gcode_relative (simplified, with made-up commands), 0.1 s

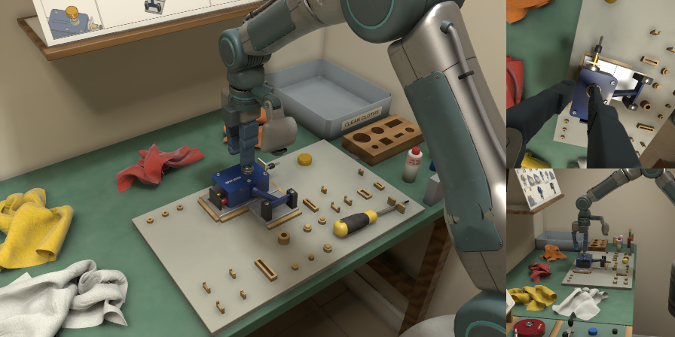R 628 -91 109, 0 0 -100, -99 12 0, 26. Base. Camera 13 436 695, 59 -53 -60, -66 -75 0

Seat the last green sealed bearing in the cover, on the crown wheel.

G91 G1 X0.1 Y-0.1 Z-1.4
